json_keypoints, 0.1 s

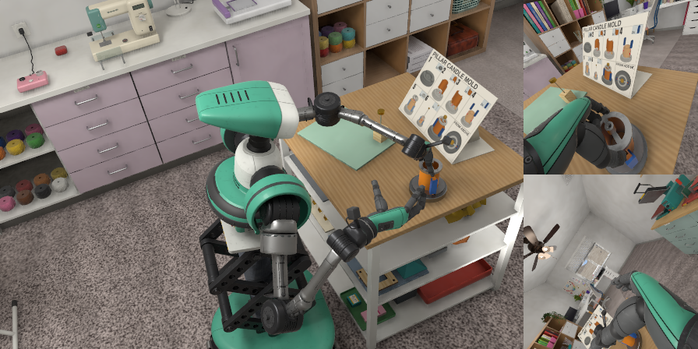R 350 -363 455, 53 85 8, 85 -53 -4, 96, tips 15 -12 123, 21 106 124, 4 106 125, -13 107 122, -28 104 102. L 661 -15 131, 30 -13 -94, -41 -91 -1, 51, tips 16 -6 124, 15 -99 126, 6 -45 63, -10 -43 56, -22 -42 51. Base. Camera -90 -1180 1369, 9 74 -67, 96 -24 -14
{"right": {"points": [287.1, -464.4, 445.1, 301.0, -332.4, 457.6, 399.6, -393.3, 452.7], "thumb": [15.0, -12.0, 123.1], "index": [21.1, 105.6, 124.2], "middle": [4.0, 106.3, 125.3], "ring": [-12.5, 106.7, 121.6], "little": [-28.1, 104.4, 102.2]}, "left": {"points": [625.1, 0.1, 244.9, 646.8, -47.4, 131.1, 676.1, 17.3, 131.9], "thumb": [15.6, -5.9, 124.4], "index": [15.0, -99.0, 125.8], "middle": [6.1, -45.0, 62.8], "ring": [-10.2, -42.5, 56.0], "little": [-21.9, -41.6, 51.2]}, "base": [0.0, 0.0, 0.000]}

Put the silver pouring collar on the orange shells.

{"right": {"points": [287.7, -464.2, 445.1, 301.6, -332.2, 457.5, 400.2, -393.2, 452.6]}, "left": {"points": [625.5, 0.0, 247.5, 646.7, -48.2, 133.6, 676.6, 18.0, 134.4], "thumb": [15.6, -4.5, 124.4], "index": [14.8, -99.7, 125.9], "middle": [6.1, -45.0, 62.7], "ring": [-10.6, -42.1, 56.4], "little": [-21.3, -41.0, 51.3]}, "base": [0.0, -0.1, 0.000]}
